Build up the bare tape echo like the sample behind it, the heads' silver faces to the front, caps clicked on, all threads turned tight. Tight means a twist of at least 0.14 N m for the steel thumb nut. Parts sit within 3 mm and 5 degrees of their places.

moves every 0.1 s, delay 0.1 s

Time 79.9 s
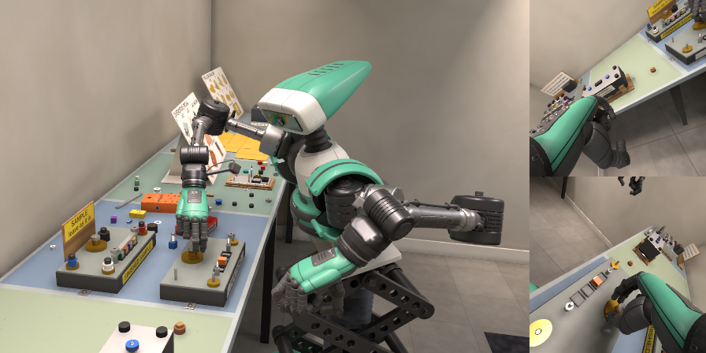C519 R471642538500600500512500401022t517529624i523565625m506567626r490540566l479539560e467587646 L527621433500600500600500501024t516480607i517427608m506457574r490460566l478461560e612595483

R468501500
R472501503m499494498
R485500498
R502499483i499493498e500495482
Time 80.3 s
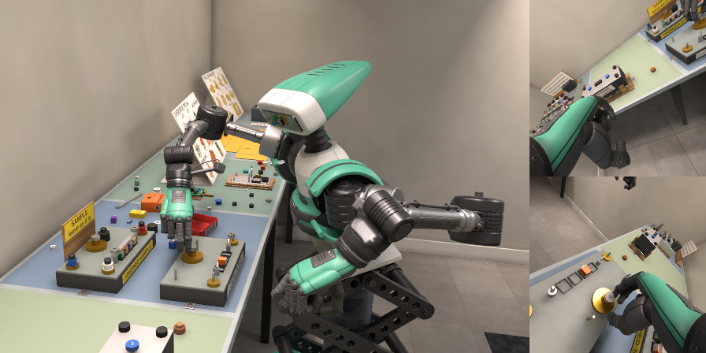C519 R461642539500600500511500401024t515529624i524569626m506565625r490540566l479539560e466591646 L527622433500600500600500501024t516480607i517427608m506457574r490460566l478461560e612595483

R515499478i500497499m500501500
R519500490i501500500
R520499502
R522499503
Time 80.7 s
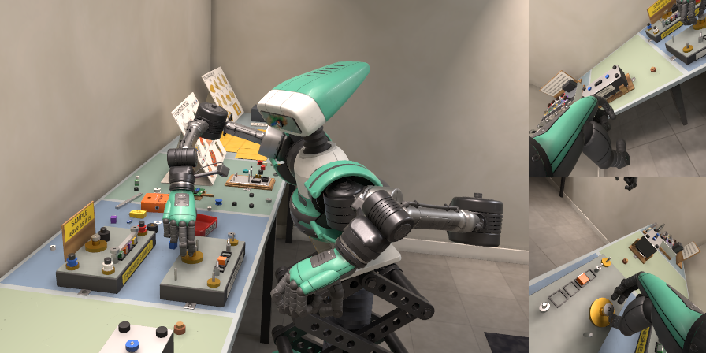C519 R465642534500600501511501401023t511527624i524565625m506566625r490540566l479539560e466589641 L527622433500600500600500501024t516480607i517427608m506457574r490460566l478461560e612595483

R521499504t506503500
R514500509t507507500
R503500514
R495500513t501501500
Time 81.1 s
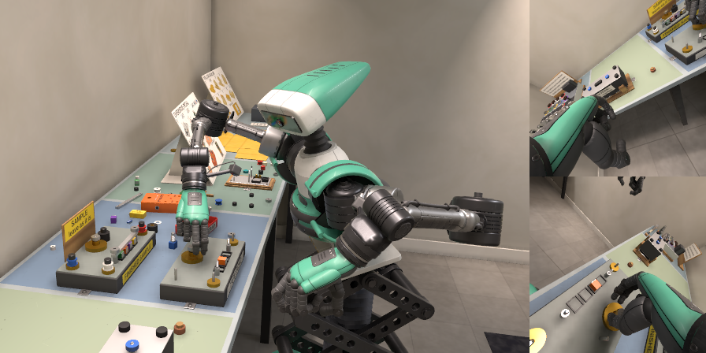C519 R472642536500600500511500401022t516528624i524565625m506566625r490540566l479539560e467587643 L527622433500600500600500501024t516480607i517427608m506457574r490460566l478461560e612595483

R486500508t499499500e500502507
R476500501m500499500e498506499
R469500500e498507499
R473501503i499500500m500493499
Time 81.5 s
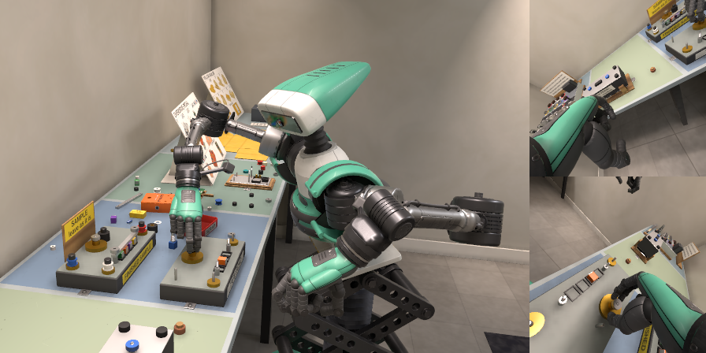C519 R466642538500600500512500401025t516528624i525568626m506569626r490540566l479539560e467588646 L527622433500600500600500501024t516480607i517427608m506457574r490460566l478461560e612595483

R484500498i498494499m500498500
R502501483i498492499
R515499478i499497499
R519499490i500501500
